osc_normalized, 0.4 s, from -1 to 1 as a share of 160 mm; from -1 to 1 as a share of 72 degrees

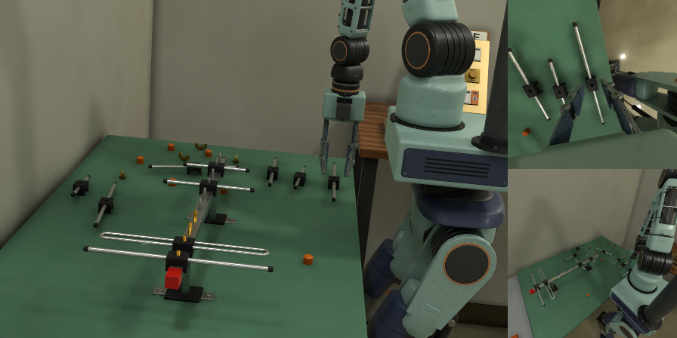R 191 -231 55, 0 -1 -100, -100 1 0, 42. Base. Camera 275 1578 658, 6 -94 -33, -99 -9 8

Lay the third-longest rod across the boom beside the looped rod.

[0.005, 0.000, -0.125, 0.000, 0.000, 0.000, 0.39, 0.000, 0.000, 0.000]
